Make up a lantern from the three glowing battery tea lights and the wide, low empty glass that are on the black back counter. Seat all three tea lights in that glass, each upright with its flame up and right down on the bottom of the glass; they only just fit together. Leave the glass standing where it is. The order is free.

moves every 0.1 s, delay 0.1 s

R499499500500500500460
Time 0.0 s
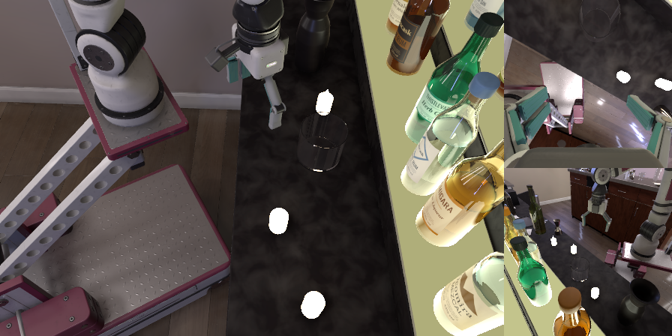C556 R504634373500600500548500412120e435545419

R503499504500500500460
R508501510500500500460
R515504518500499500460
R522507526500498500460
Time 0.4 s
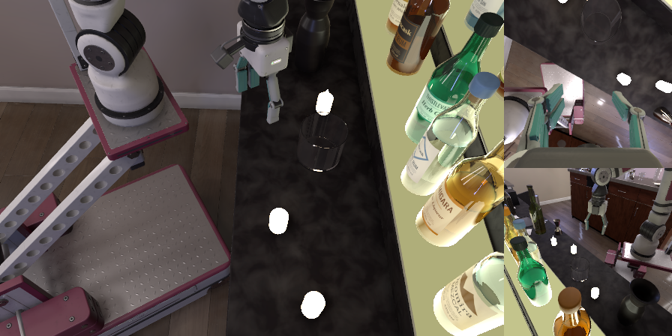C556 R507635376500600500548500412074e435545419

R527510532500499500472
R529513534500499500500
R531514535
R532515536501498500500
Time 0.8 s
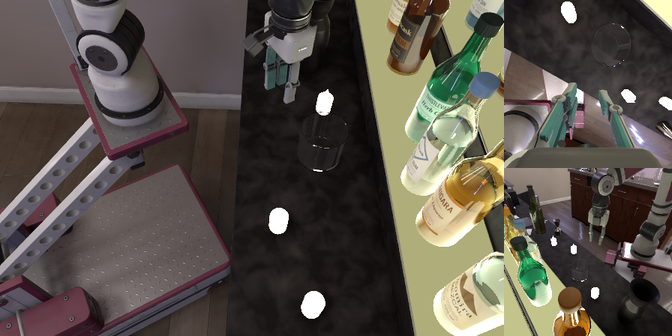C556 R522642392499600499550500413037e445546420

R530515535
R529516535500499499500
R530518535500499499500
R529518534500498499500
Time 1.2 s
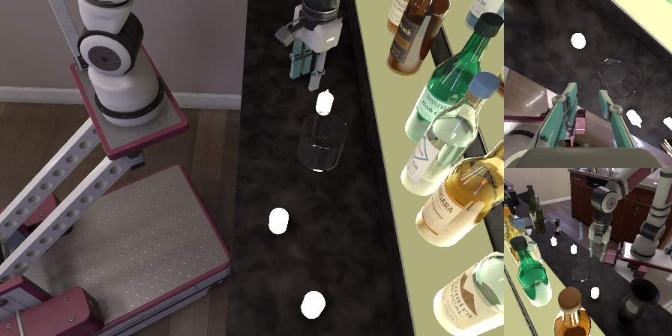C556 R535650407499600500552500414037e458549422

R527521531
R524523527
R517523519501499500500
R507519509
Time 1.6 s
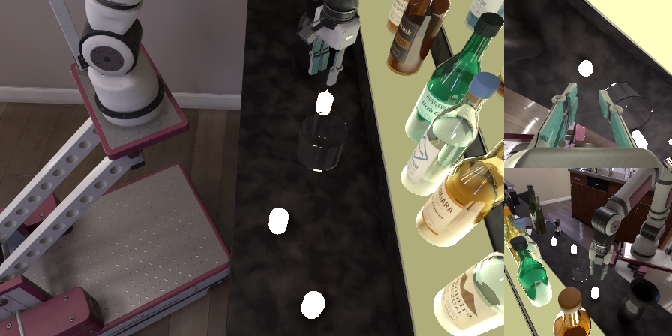C556 R546660419499600500553500415037e470554425

R502513503500499499500
hold
hold
hold
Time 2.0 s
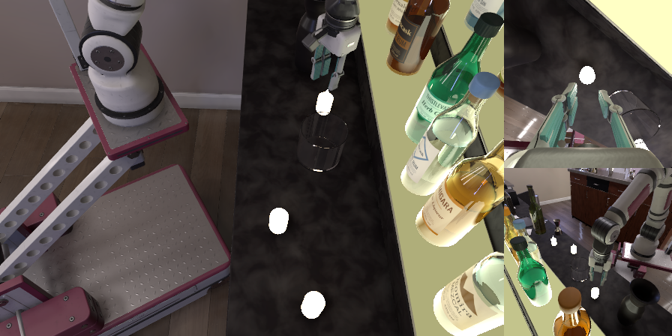C556 R547664420500600500554500416037e472555425

hold
hold
R498497499
hold
hold
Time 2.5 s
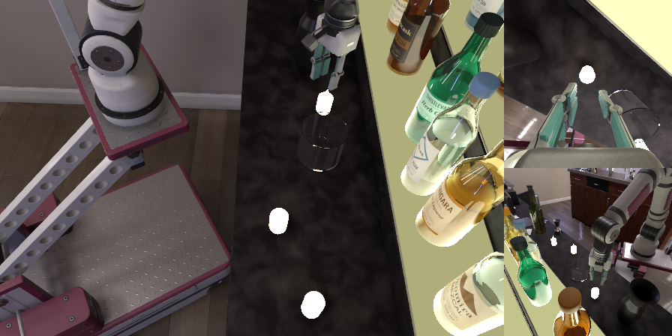C556 R546663420500600500554500416037e471555425

hold
R501503502501500500487
R503508504
R504514504
R504519504
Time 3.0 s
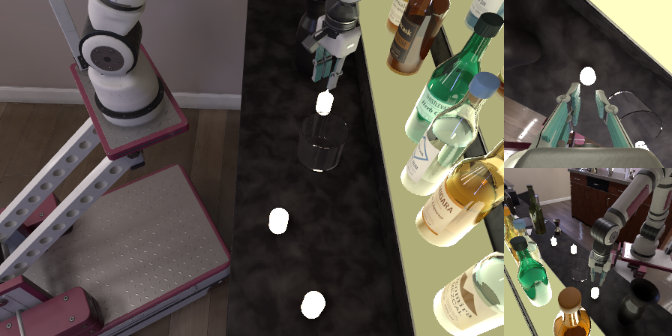C556 R547666421500600501554501416024e474556425

R502522502
R500521501
R500518500
R499514500
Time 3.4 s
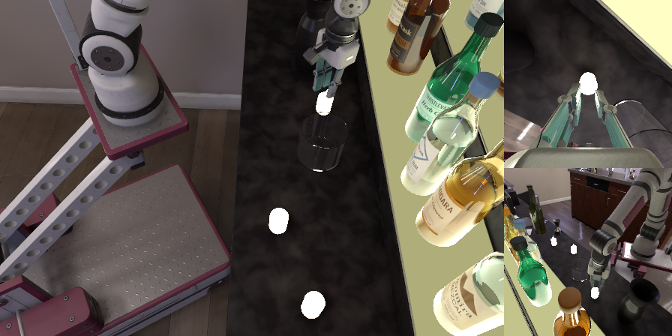C556 R548676422500600500554501416024e480560426

R499507500
R499503500
hold
R499500500500500500486
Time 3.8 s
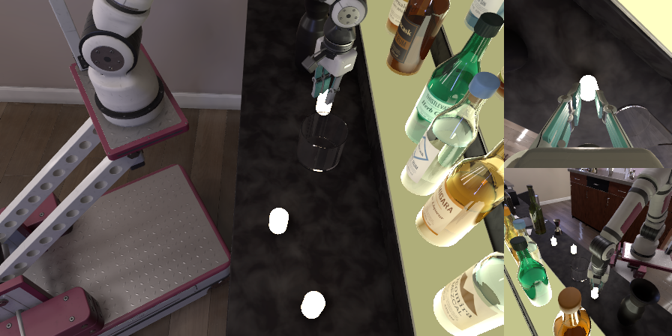C556 R548679422500600500554500416024e481561426

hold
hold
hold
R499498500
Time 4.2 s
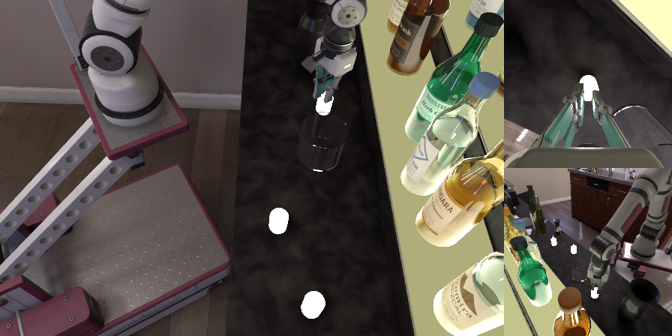C556 R548679422500600500554500416013e481561426

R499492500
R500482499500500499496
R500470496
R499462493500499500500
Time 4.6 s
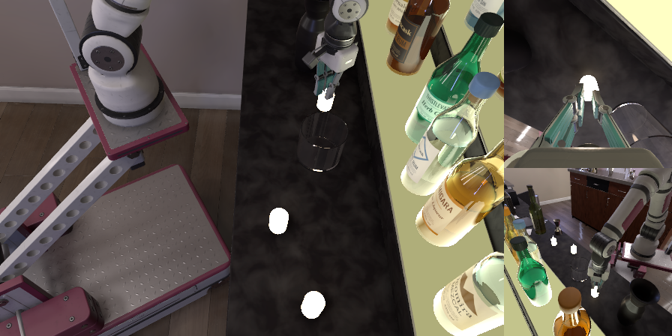C556 R549673421501600500554500416014e477558425

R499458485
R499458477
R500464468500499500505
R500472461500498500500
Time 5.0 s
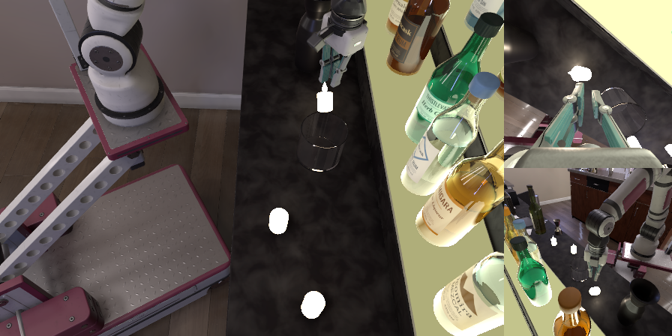C556 R548657414501600501555500416010e471555423

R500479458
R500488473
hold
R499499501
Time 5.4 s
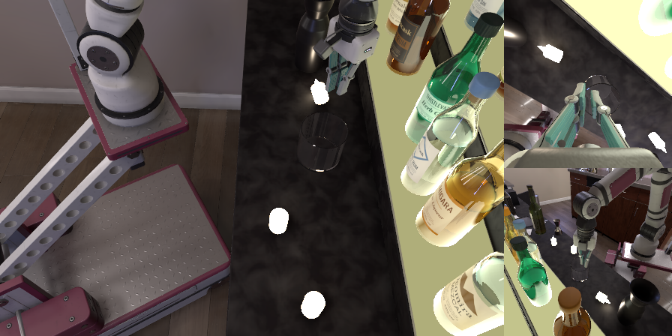C556 R549650400501600501556500417009e469554419

hold
hold
R499499502500504500540
R499499503499509500540
R499499505499514500540
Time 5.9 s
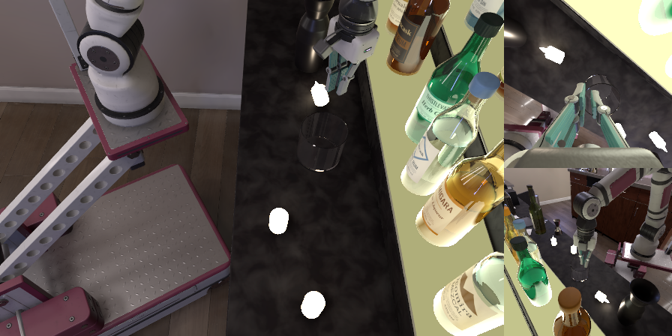C556 R549650400500600500553500415017e469554419

R499499506500517500537
R499499508500519500500
R499500510500519500500
R499501511500519500500
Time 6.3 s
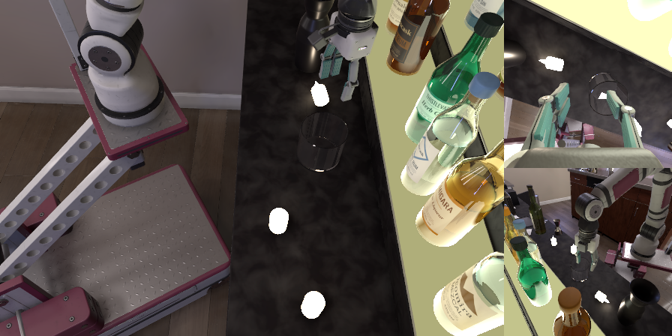C556 R549651403500600500533500405063e469554421

R499502512500519500500
R499504513500518500500
R498506513500519500500
R498507513500519500500
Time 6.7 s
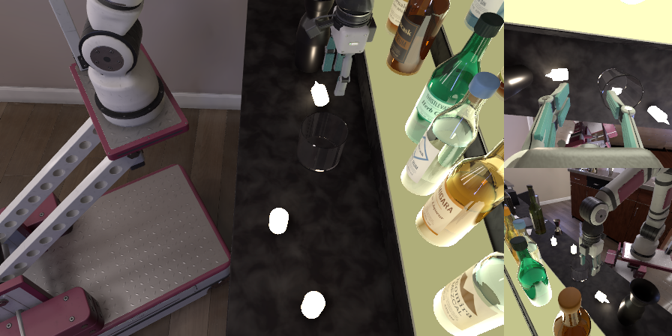C556 R549652408500600500504500400063e469554424

R499509514500519500500
R499510513500518500500
R499511513500518500500
R499510512500518500500
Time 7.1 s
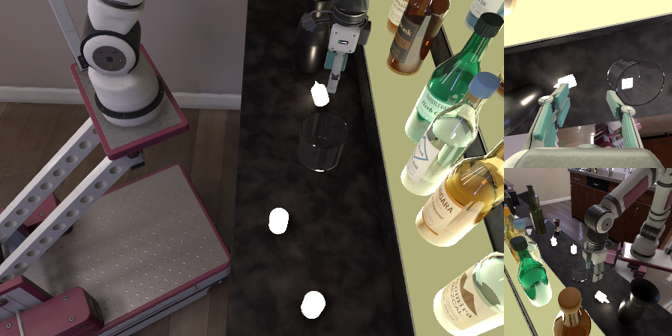C556 R548657415500600500472500404063e471555428

R499511511500519500500
R498512511500519500500
R498513510500518500500
R499514509500519500500
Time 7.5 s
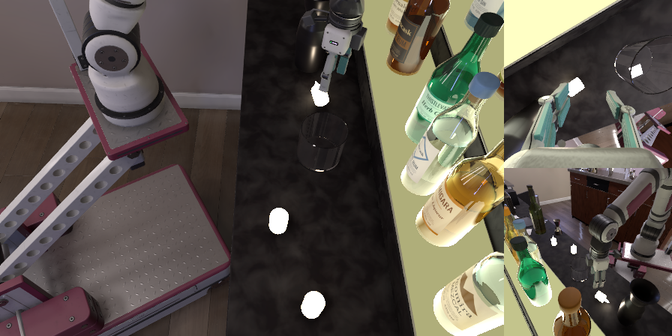C556 R548663420500600500446499416063e474556432

R500513508500519500500
R499513508500518500500
R498512507500518499500
R498512506500519500500
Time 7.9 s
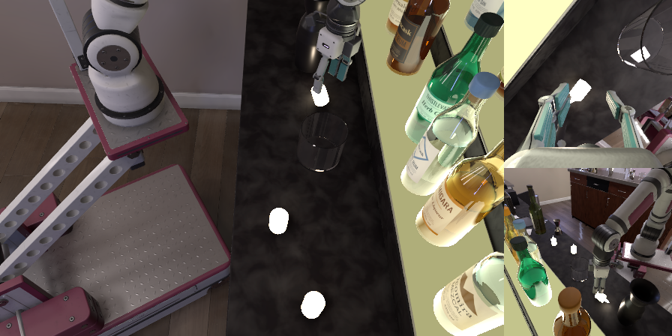C556 R548670424500600499424499434063e477558435

R499510505500518500500
R499509505500518500500
R499507504500519500500
R499507503500519500500
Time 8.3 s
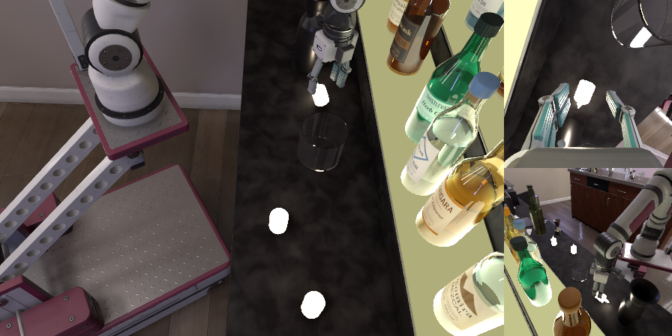C556 R548674426500600500411499455063e478560438

R499506502500518500500
R498503502500514500500
R499502501500511500500
R499500500500506499500
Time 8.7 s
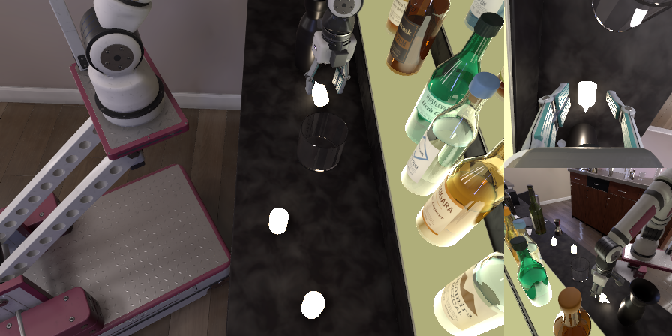C556 R548678427499600500402499482063e480562441

hold
R499498500500500500500
hold
hold
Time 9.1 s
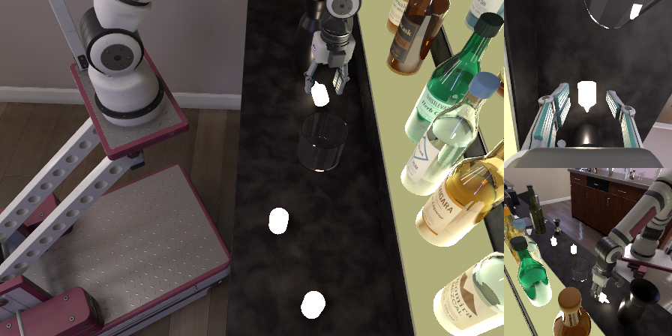C556 R548678427500600500401500485063e480562441

R499504503
R499511506
R499516507
R499518507501500500500
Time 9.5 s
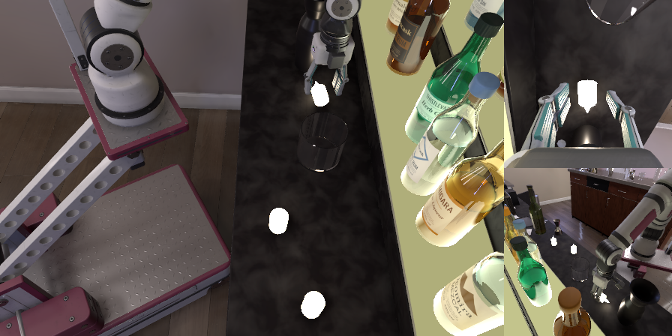C556 R548681429500600500401500485063e481563442

R499517505
R499514502
R499507500
R499501500
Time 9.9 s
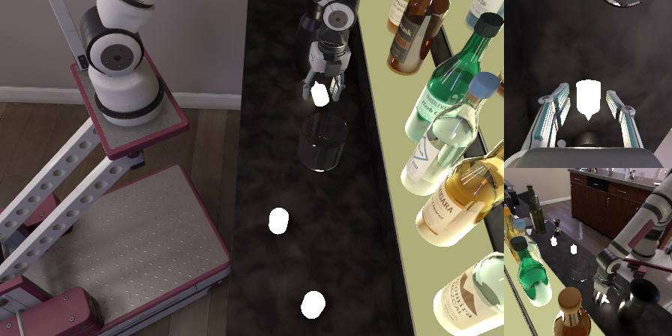C556 R548689431500600500401500485063e486566443

hold
R499498500500500499468
hold
hold
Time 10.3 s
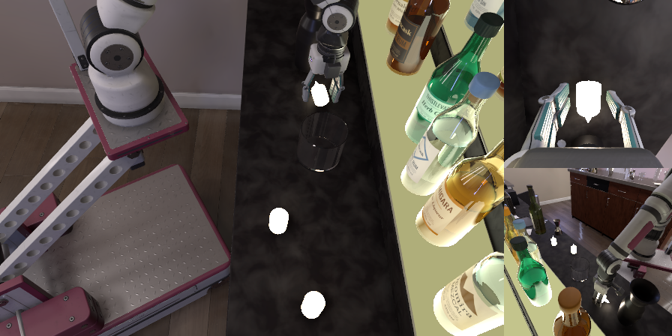C556 R548689431500600500401500485052e486566443

R500498500
hold
hold
R499498499500500500493
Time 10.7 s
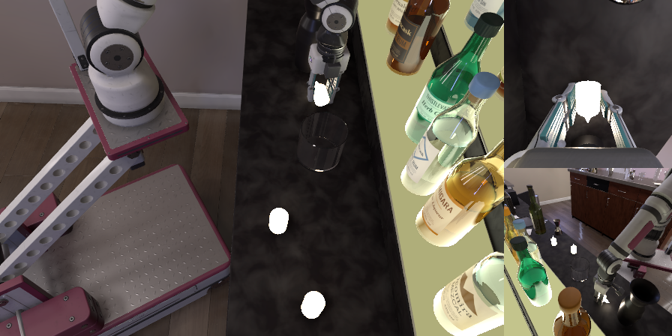C556 R548689431500600500401500485037e486566443

R499498499500500500504
hold
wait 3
R499497500
R499496499500501500500
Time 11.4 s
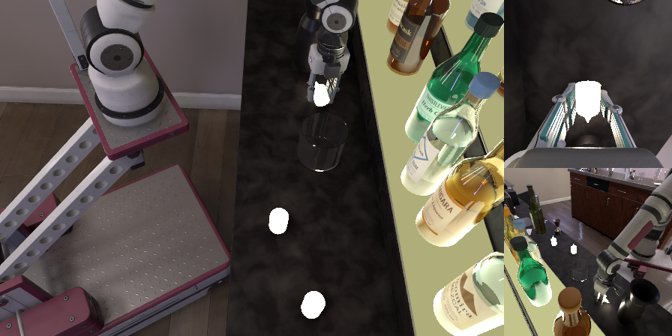C556 R548689431500600500401500485037e486566443

R499495499503506501500
R500494499507513501500
R499494498510515500500
R498493498511516500500
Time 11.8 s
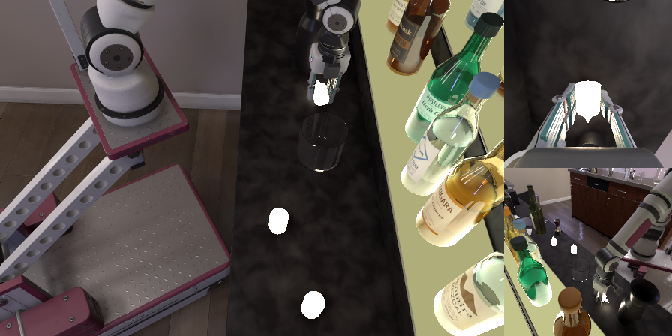C556 R548688430500600505400500495037e486566441

R497492498511516499500
R497492497510515499500
R496492496511514498500
R495492497512514497500
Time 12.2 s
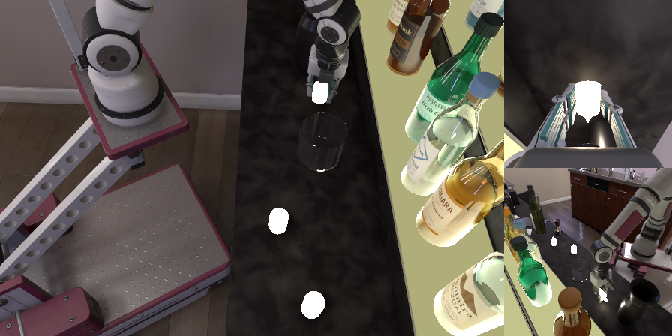C556 R547685429504598520402500519037e484563434

R493492496512514496500
R492493495512514496500
R491494495512513495500
R490496495512512494500
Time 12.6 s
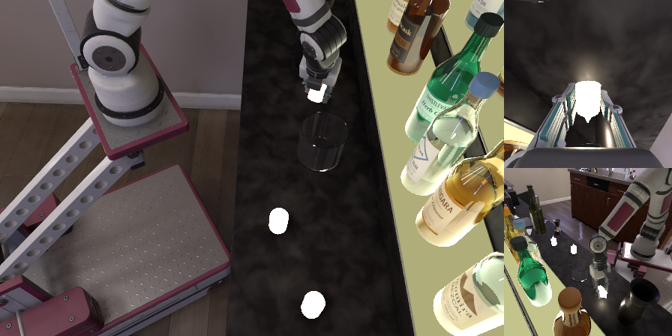C556 R545683428515592536408500539037e480560425

R489497495512512493500
R489498496513512493500
R490500497513510492500
R491501497513509491500
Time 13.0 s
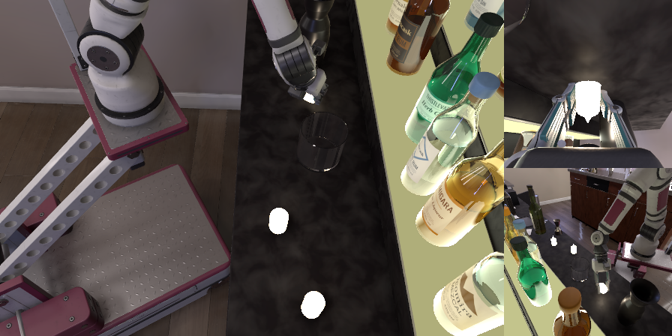C556 R540683426534581549418500557037e477558414

R492502497513509490500
R494502498513508489500
R496503498513507488500
R497503498513506488500
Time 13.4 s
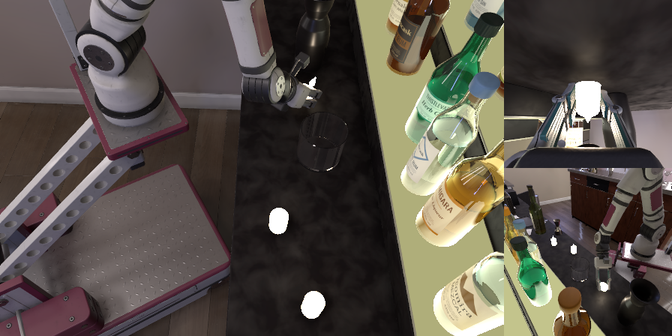C556 R537684425552564557426500567037e481563405

R497503499514505487500
R498502500513503487500
R499501499513502487500
R499501499513502488500
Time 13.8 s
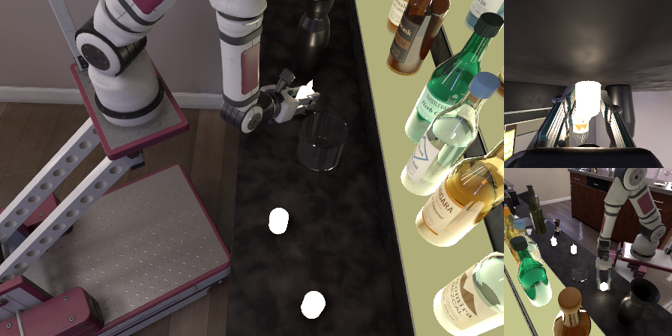C556 R536686424564543563430500571037e489572395

R499501500508501492500
R499501500503500497514
hold
hold
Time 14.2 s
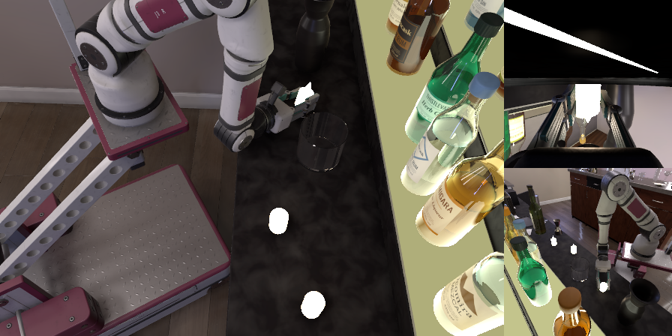C556 R536687424570527566431500573037e495582387

hold
hold
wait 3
R500499501
hold
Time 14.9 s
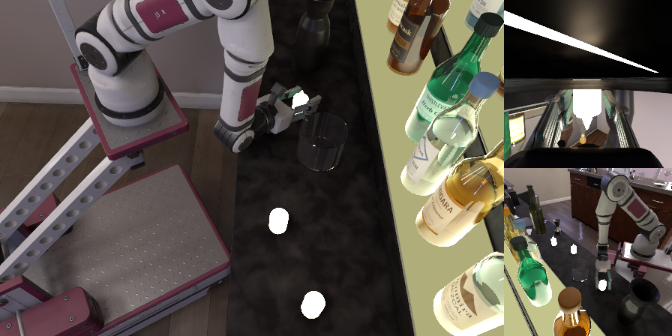C556 R536687424570527566431500572051e495582387

R499499501
hold
hold
R499496500499500500506
R499494500
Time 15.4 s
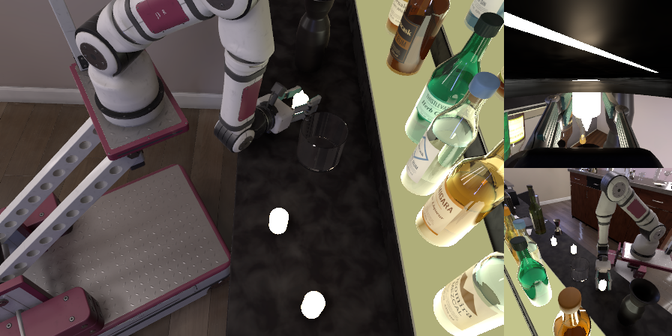C556 R536688424570528566431500572051e495582387

R498493499
R497493499
R497491499495499504500
R497490499489497509500
